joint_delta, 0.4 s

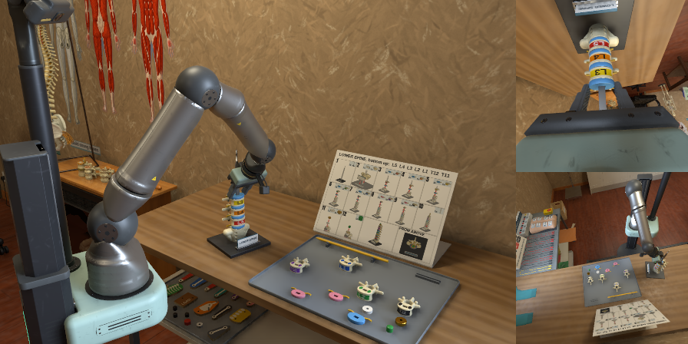R joints 29 30 44 114 26 42 -104, 485 190 185, -5 62 -79, -100 -7 0, 45. Torso joints 476. Base. Camera -198 -1058 754, 49 81 -33, 85 -52 -1

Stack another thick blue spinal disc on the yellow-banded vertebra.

R495499496498496502506518 B500500500
